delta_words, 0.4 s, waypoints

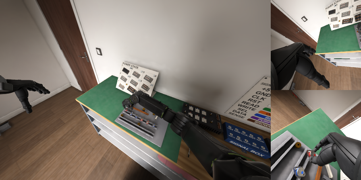R -71 595 459, 0 100 0, -86 0 50, 7, tips 13 25 105, 13 52 106, 5 37 55, -8 34 49, -18 34 45. L -376 259 240, 0 100 0, 13 0 -99, 81, tips 13 10 103, 18 -89 104, 3 -90 105, -11 -90 102, -24 -88 86. Base. Camera 662, 0 65 76, 100 0 0

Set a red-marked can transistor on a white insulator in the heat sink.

R right 80 up 40 near 10 cw 1 close 7t501509497i501491497m500500500r500500499l500501499 L right 1 tipaway 0 B500500500
